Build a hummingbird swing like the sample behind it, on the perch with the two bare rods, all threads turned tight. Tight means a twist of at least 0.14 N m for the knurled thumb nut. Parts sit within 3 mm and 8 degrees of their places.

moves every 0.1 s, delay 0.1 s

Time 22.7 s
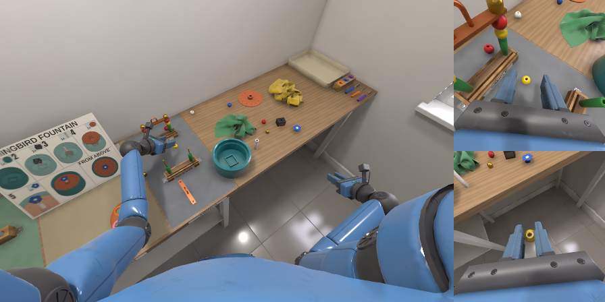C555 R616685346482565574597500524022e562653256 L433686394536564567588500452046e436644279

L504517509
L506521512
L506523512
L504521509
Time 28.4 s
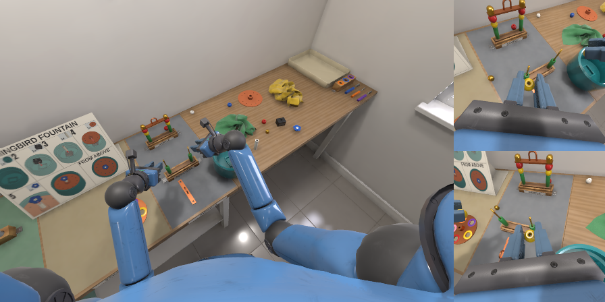C555 R468659368434564539551500586022e541648279 L436660346506564576600500492022e450652231

R479504513 L502505525
R482505511 L501505523
R486506508 L501504519
R491506505 L501505511
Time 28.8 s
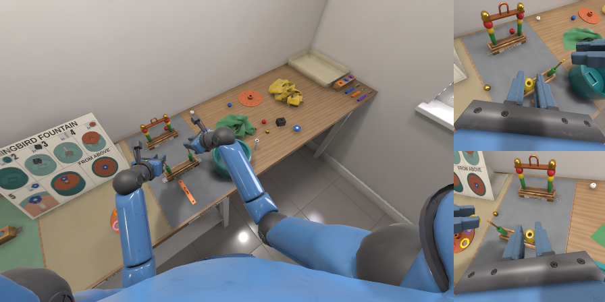C555 R460662373434564538550500586022e537645283 L436662356506564576600500492022e449653239

R496506502 L501507503
R499506500 L501507500
R499506500 L500506500
R500507500 L500507500
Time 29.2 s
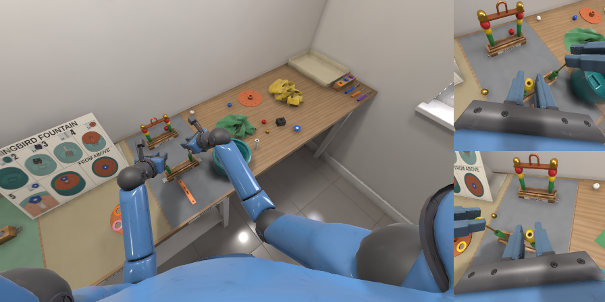C555 R458665374434564539551500586022e536645284 L437665359506564576600500492022e448653240

R500507500 L500507500
hold
hold
hold
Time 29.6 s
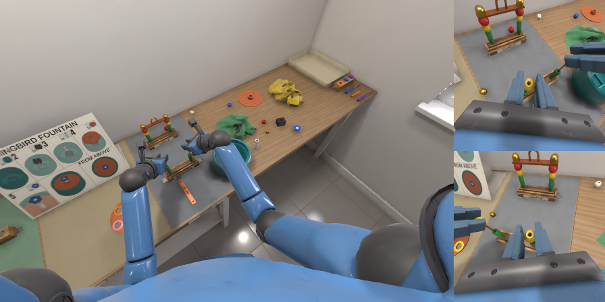C555 R458667374434564539551500586022e537645284 L437667359506564576600500492022e448653239

hold
hold
R501500500
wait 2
R500510500 L500510499
R500520500 L500521499
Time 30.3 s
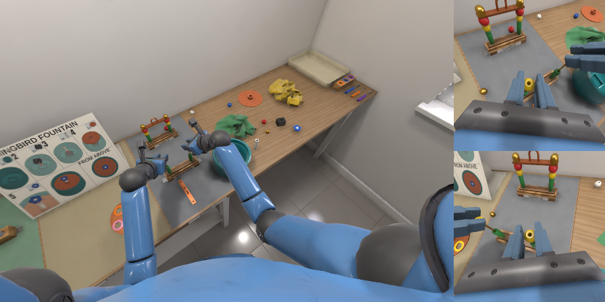C555 R458669374434564539550500586022e537645284 L437669359506564576600500492022e449653238

R500524499 L500525500
R500523500 L500522500
R500517500 L500517500
R500510500 L500511500
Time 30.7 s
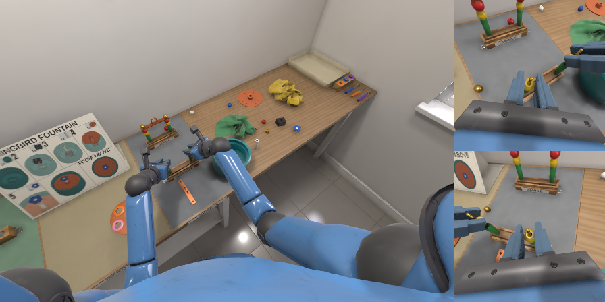C555 R458678374434564539551500586022e537646283 L437678359506564576600500492022e449653236

hold
R500501500
L500500499
hold
R500499500500500500524 L500500500500500500524
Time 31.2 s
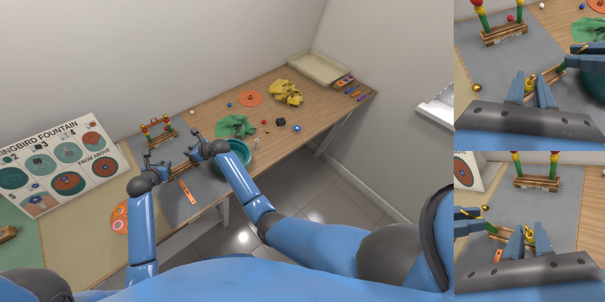C555 R458680374434564539551500586022e537646283 L437680358506564576600500492022e449653236

hold
hold
hold
hold
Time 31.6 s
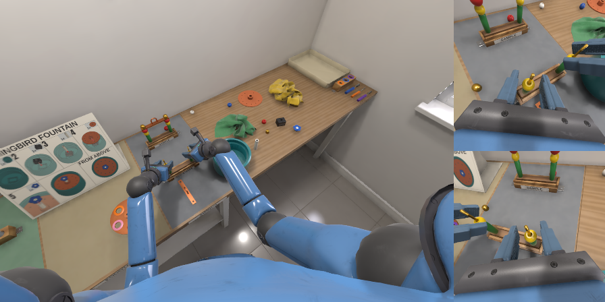C555 R458680374434564539551500586046e537646283 L437680359506564576600500492046e449653236

hold
R501499499 L500499498
R506496496 L500495491
R513492492500500500504 L499489483500500500496
R519487488 L495483475500499500500
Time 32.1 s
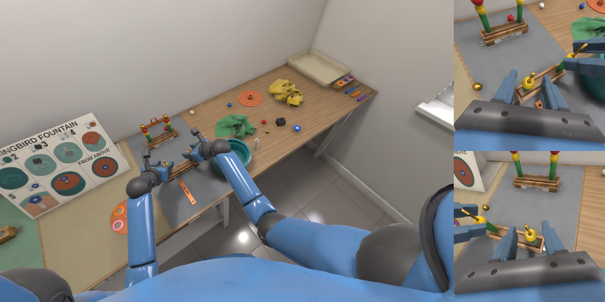C555 R460678373434564539551500586046e539647280 L437678356506564576600500492046e450653232

R522483487 L490478471
R516476490 L478472477500497500500
R508472495 L467469486500494500500
R502477499 L462469492500493500500
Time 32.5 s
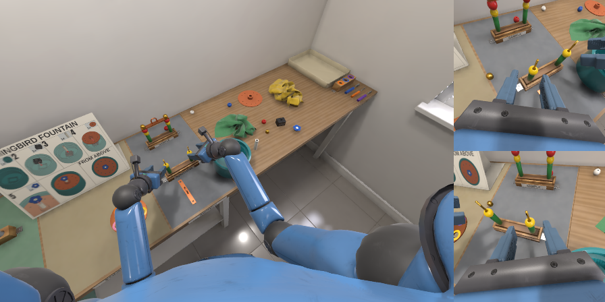C555 R467669369434564539551500586050e542649277 L429668346503564577600500496042e452652229

R499484501 L461470493500493500500
R499491501 L462470493500494500500
L466471492500494500500
L474477493500495500500
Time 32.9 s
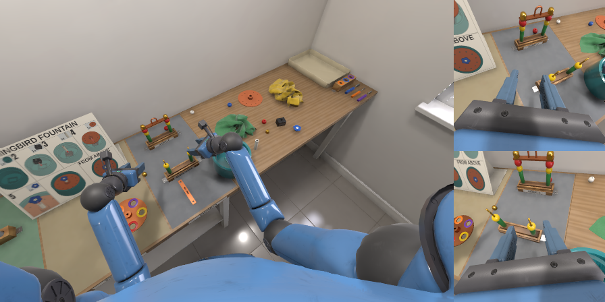C555 R468663368434564539551500586050e542648277 L413654341496564577600500506042e451653236

L483484495500497500500
L491492498
L497498500500499501500
hold
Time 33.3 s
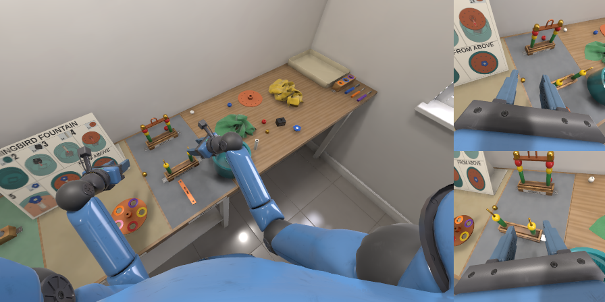C555 R468663368434564539551500586050e542648278 L406649340493564577600499510042e449653239

hold
hold
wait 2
L501499500
hold
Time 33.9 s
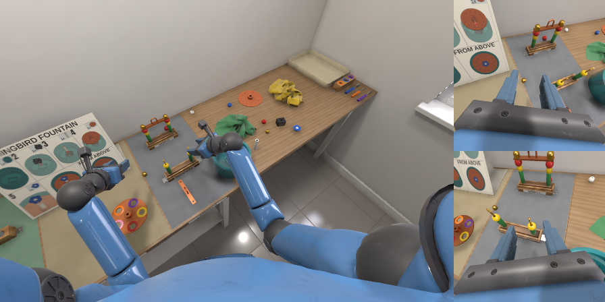C555 R468663368434564539551500586050e542648278 L406649340492564577599500510042e449653239

hold
hold
B502497497
B508491487
B516482474
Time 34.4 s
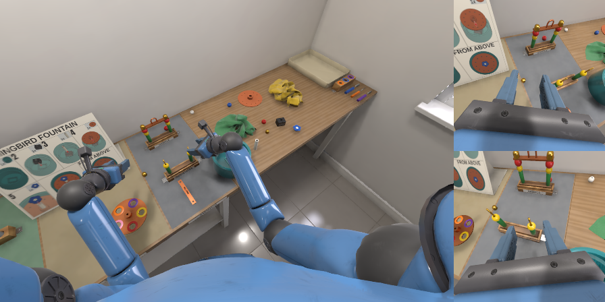C555 R468663369434564539551500586050e544648279 L407649340492564577599500510042e451653241

L503500503499500500500 B523473462
B527467454
B529464450
B529465450
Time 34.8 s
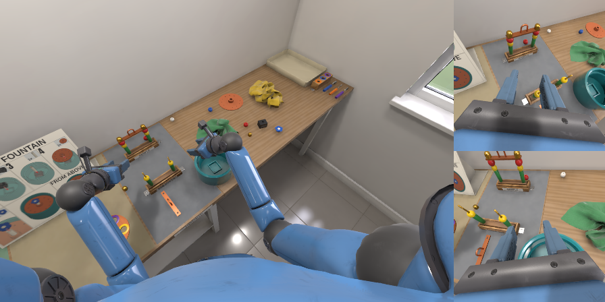C555 R468664368434564539551500586050e545648278 L407649340493564576600500510042e452653242

B526469455
B520476464
B513484477
B505494490
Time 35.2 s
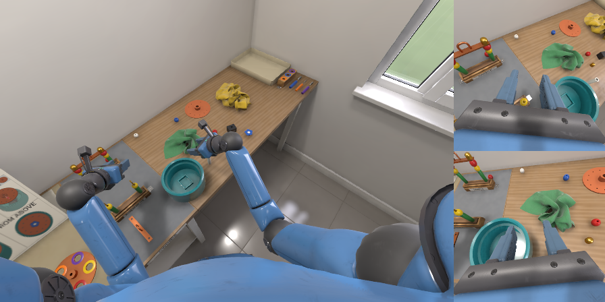C555 R467664368434564538550501586050e542648277 L406649340492565576599500510042e448653239

B504498494
B509495487
B518488477
B525483468
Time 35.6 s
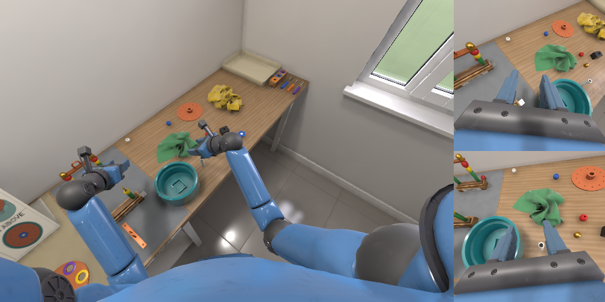C555 R468663369434564539550499586050e545648281 L407648341493564577599499510042e452653243

B530479462
B533477458
B533477457
B530479459
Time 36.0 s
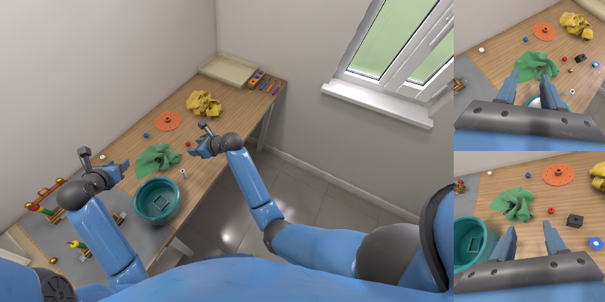C555 R467664368434564538551500586050e543648278 L406649339492565576600500510042e450653241

B526481464
B521485471
B515490479
B508495488
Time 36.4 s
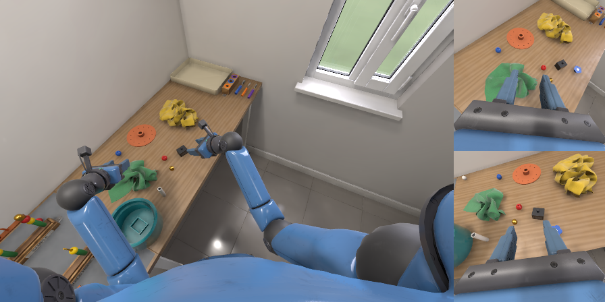C555 R468663368434564538550500586050e542648278 L406649340492564576599500510042e449653240

hold
hold
hold
hold
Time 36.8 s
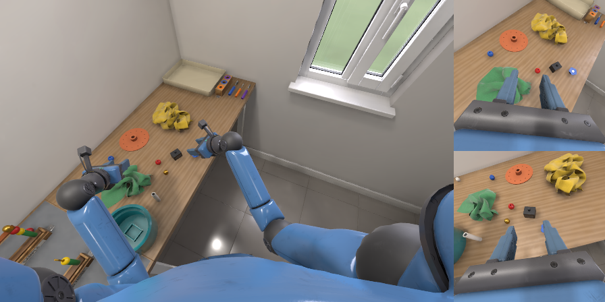C555 R468663368434564539550500586050e542648278 L407649340492564576599500510042e449653239

hold
hold
hold
hold
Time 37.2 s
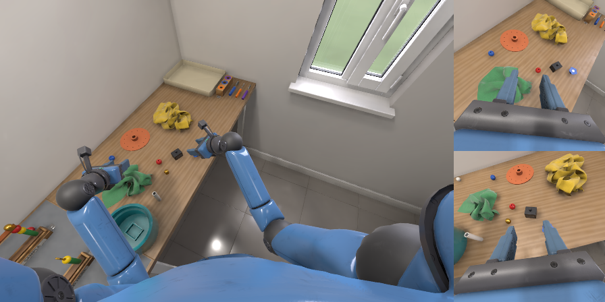C555 R468664368434564539551500586050e542648277 L406649340492564576599500510042e449653239

hold
hold
R500502500 L500502500
R501508501e500508500 L501507501e500508500
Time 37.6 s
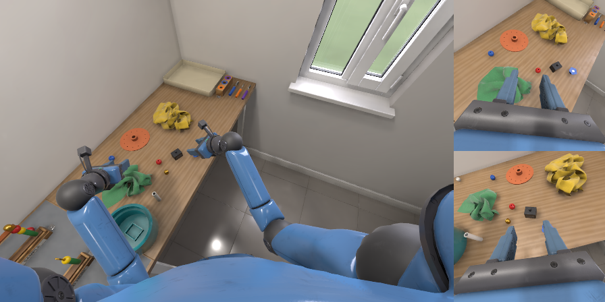C555 R468663368434564539551500586050e542648278 L406649340492564576599500510042e449653239

R501515500e500517500 L501515500e500517501
R500521500e500522500 L500522500e500521500
R499526500e500521499 L499526500e502521498
R499525500e501521499 L500525500e502520498
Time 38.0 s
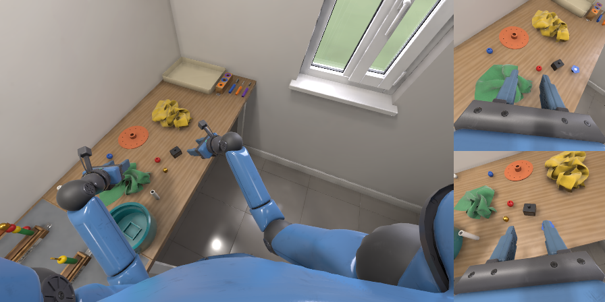C555 R468664368434564539551500586050e542649277 L406649340492564576599500510042e449654238

R500520499e500520500 L500520499e500520500
R501518500e500520500 L500518499e500520501
R501520500e500520500 L500519500e500520500
R500520500e500520500 L500520500e500520500
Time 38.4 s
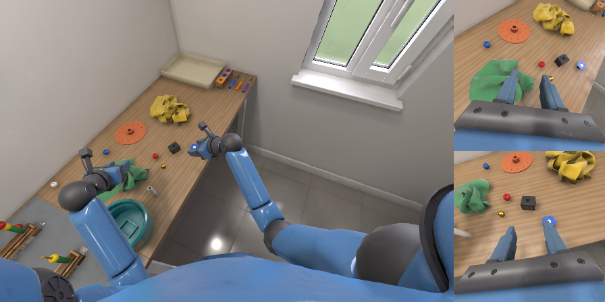C555 R468665368434564539551500586050e542650277 L406650340492564576599500510042e450654238

R500518500e500520500 L500518500e499520501
R500512500e499519502 L500513500e498520504
R500505500e499512502 L500506500e498512503
hold
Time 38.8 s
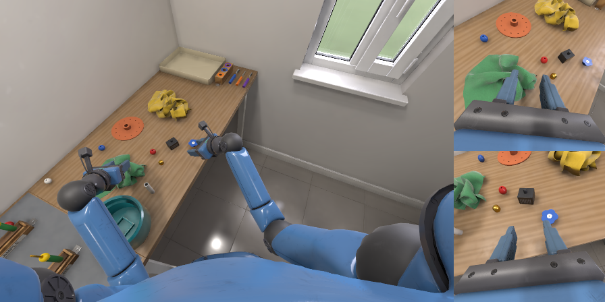C555 R468663368434564539551500586050e542648278 L406649340492564576599500510042e449653239

hold
hold
hold
R511500503500503500500 L490501496498499499500
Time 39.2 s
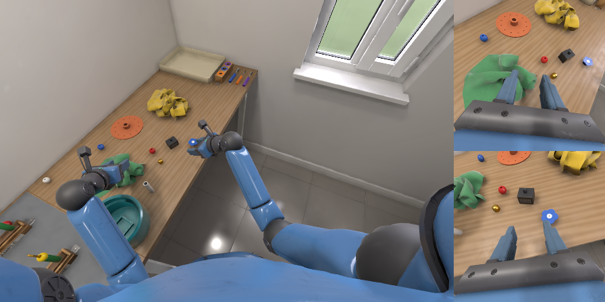C555 R468663368434564539551500586050e542648278 L406648340492564576599500510042e449653239

R524499506500506500500 L478502492496498499500
R537497509500508500500 L466502489494497498500
R546496512500511500500 L457503485492496497500
R551497514500512500500 L453503483492495497500
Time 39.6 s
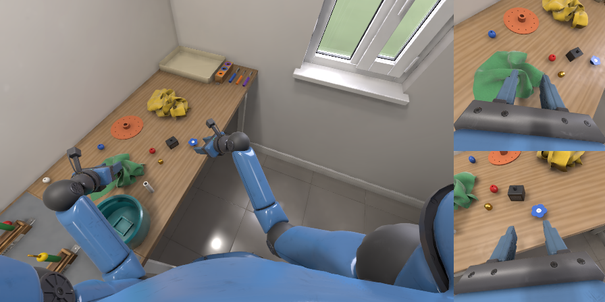C555 R480662372438564545559500581050e546650274 L395649336492570571599498514042e443653246

R552496514500511500500 L452503482492496498500
R553496514500512500500 L451503482491496498500
R553496514500512500500 L451503482491495497500
R553497514500512499500 L451503482491495497500
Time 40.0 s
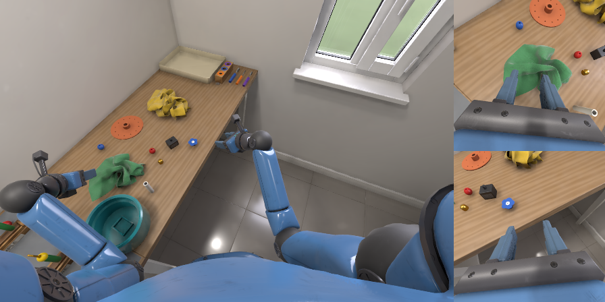C555 R504661378447564555573501569050e551651272 L373651328491578561598496520042e430650254

R553496514500512499500 L451503481490495497500
R553496514500512500500 L452503480490494497500
R553496514500513500500 L453503480490494497500
R553496513500513499500 L453503479489494497500
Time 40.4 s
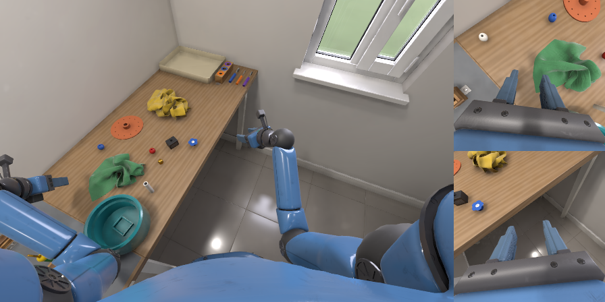C555 R527659384458564564584501555050e555651272 L352652320491587549596494529042e414644259

R554496513500512499500 L452502478488494497500
R553496513500512500500 L453502478488494497500
R553496513500512500500 L454503477487493496500
R553496513500512499500 L455504475486493496500
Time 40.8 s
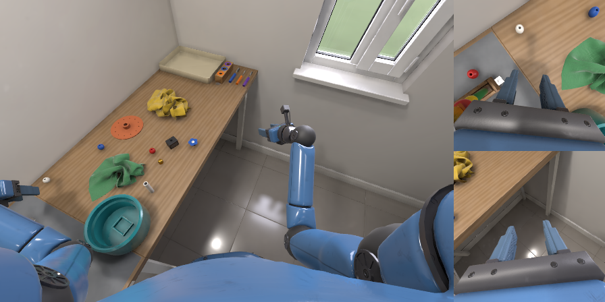C555 R551657390470564571592501538050e559650276 L331654310492595532592495538042e397634263

R554496513500513499500 L456503474486493496500
R554496513500512500500 L458502474486492496500
R553496512500511500500 L461502476487492496500
R552496512500512500500 L470502480489494497500
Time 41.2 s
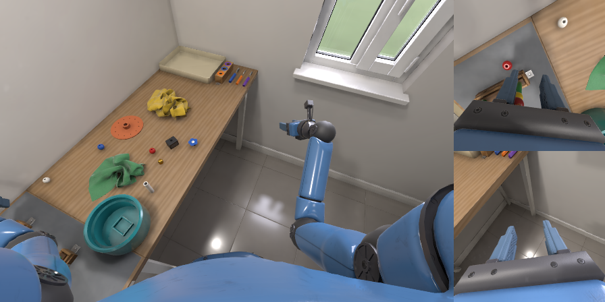C555 R575656395484565575598501521050e565648281 L312655298498599510587497550042e382620265

R549496511500512499500 L479501486491500499500
R486501497500497500500 L500501500499500497500
hold
hold
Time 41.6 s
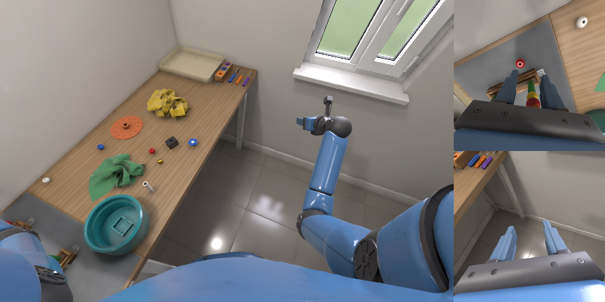C555 R580656397487565575599501517050e564647282 L308655296499600507586497551042e380618265

L500500499500500500500
hold
L501499502499502499500
L502498503499509500500
